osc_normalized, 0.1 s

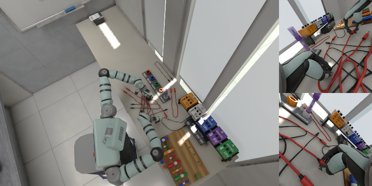R 475 137 32, 0 0 -100, 100 0 0, 9, tips 12 29 104, 18 50 105, 4 50 105. L 460 347 22, -13 -32 -94, -93 36 0, 5, tips 13 -30 104, 18 -46 106, 4 -49 105. Base. Camera 384 -283 1509, 0 43 -90, 98 -18 -8

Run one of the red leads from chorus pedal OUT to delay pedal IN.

[0.000, 0.000, 0.000, 0.000, 0.000, 0.000, 1.00, 0.000, 0.000, 0.000, 0.000, 0.000, 0.000, 0.000, 0.000, 0.000, 0.003, 0.006, -0.012, 0.000, 0.000, 0.000, 1.00, -0.001, 0.015, 0.007, -0.002, -0.006, 0.001, 0.000, 0.000, 0.000, 0.000, 0.000, 0.000]
